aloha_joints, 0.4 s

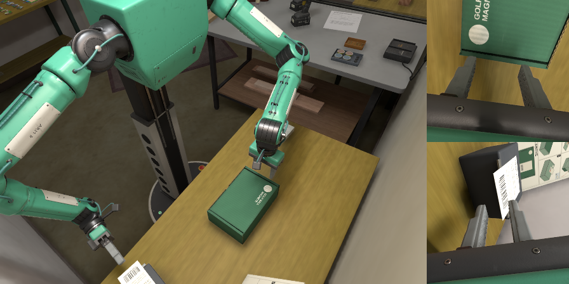R joints 31 78 -122 101 -69 -76 68, 290 -550 948, 92 -13 -37, 36 -5 93, 28. L joints 55 15 -84 91 57 -87 -15, 503 -23 1007, 0 0 -100, -100 1 0, 55. Torso joints 907. Base. Camera 758 -548 1843, -45 48 -76, 79 61 -8
[0.963, 0.259, -1.467, 1.593, 0.986, -1.517, -0.261, 0.50, 0.545, 1.361, -2.137, 1.770, -1.205, -1.324, 1.193, 0.25, 0.907, 0.000, 0.000, 0.000]

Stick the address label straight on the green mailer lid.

[0.963, 0.259, -1.467, 1.595, 0.986, -1.517, -0.260, 0.50, 0.577, 1.347, -2.099, 1.736, -1.179, -1.254, 1.192, 0.25, 0.907, 0.000, 0.000, 0.000]
